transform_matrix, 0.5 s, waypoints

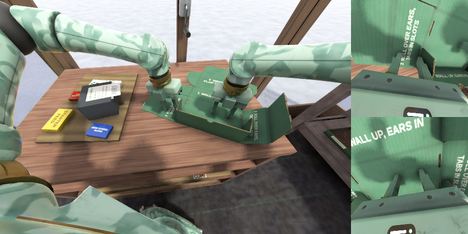R 573 -33 15, 0 0 -100, 0 -100 0, 49. L 518 157 26, 2 -22 -97, -2 -97 22, 40. Base. Camera 236 27 373, 56 22 -79, 37 -93 0
right matrix: 1.000 -0.003 -0.001 0.573 -0.003 -1.000 -0.002 -0.033 -0.001 0.002 -1.000 0.015; gripper: 0.049
left matrix: 0.999 -0.021 0.025 0.518 -0.015 -0.975 -0.222 0.157 0.029 0.222 -0.975 0.026; gripper: 0.040
base: 0.000 0.000 0.000

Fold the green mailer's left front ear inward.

right matrix: 1.000 -0.003 -0.005 0.574 -0.003 -1.000 -0.003 -0.032 -0.005 0.003 -1.000 0.004; gripper: 0.050
left matrix: 0.997 -0.005 -0.080 0.504 -0.012 -0.997 -0.080 0.103 -0.079 0.081 -0.994 0.019
